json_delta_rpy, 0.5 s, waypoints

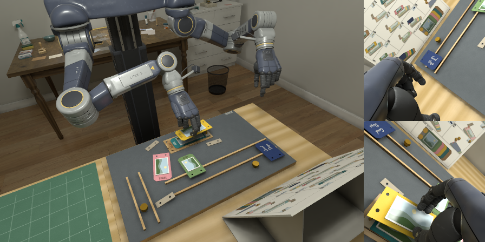R 432 56 84, 0 1 -100, 100 7 0, 28, tips 14 25 124, 23 67 125, 7 69 125, -10 42 56, -22 42 51. L 445 343 163, 0 -1 -100, -91 42 0, 35, tips 15 -12 124, 15 -81 125, 6 -43 74, -10 -40 66, -21 -40 59. Base. Camera 955 -198 571, -73 31 -61, 44 90 -6

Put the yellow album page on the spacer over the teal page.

{"right": {"position": {"x": -15.0, "y": -4.2, "z": -6.5}, "rotation": {"roll": -0.6, "pitch": 0.3, "yaw": -4.2}, "grip": 0.14, "thumb": {"thumb_x": 2.0, "thumb_y": 12.6, "thumb_z": -2.9}, "index": {"index_x": -0.6, "index_y": -4.6, "index_z": -1.1}, "middle": {"middle_x": -0.3, "middle_y": -6.3, "middle_z": -2.1}, "ring": {"ring_x": -0.2, "ring_y": 0.2, "ring_z": -0.2}, "little": {"little_x": 0.4, "little_y": 0.0, "little_z": -0.1}}, "left": {"position": {"x": 0.1, "y": -0.3, "z": 0.2}, "thumb": {"thumb_x": 0.1, "thumb_y": 0.7, "thumb_z": -0.1}, "index": {"index_x": 0.0, "index_y": -0.2, "index_z": -0.1}, "middle": {"middle_x": 0.0, "middle_y": 0.2, "middle_z": -0.2}, "ring": {"ring_x": -0.1, "ring_y": 0.0, "ring_z": -0.1}, "little": {"little_x": -0.5, "little_y": 0.0, "little_z": -0.5}}, "base": {"forward": 0.0, "left": 0.1, "turn_left": 0.0}}
